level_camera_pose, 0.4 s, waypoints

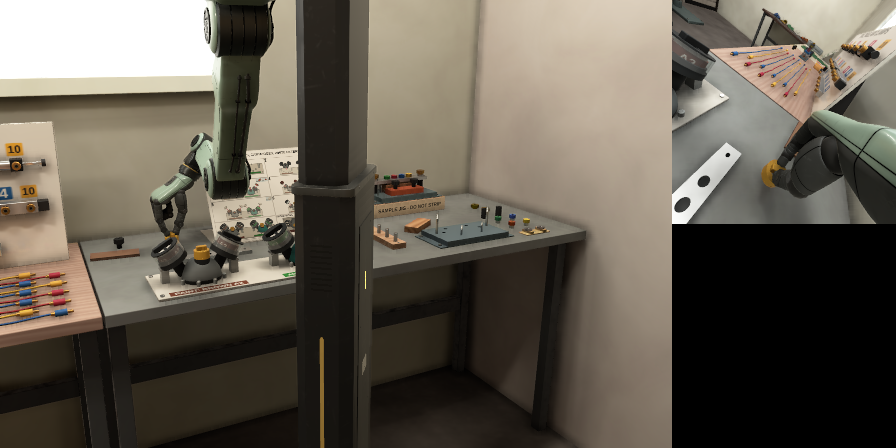R -481 505 1710, 0 100 0, -88 0 -47, 0, tips 19 43 149, 22 69 150, 8 54 76, -13 50 68. Base. Camera 568, 0 27 96, 100 0 0
R380626678500600500412500453000t500500500i500500500m500500500r500500500 B500500500

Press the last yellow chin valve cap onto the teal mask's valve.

R387621681500600500410500456000t501508497i501492498r500502499
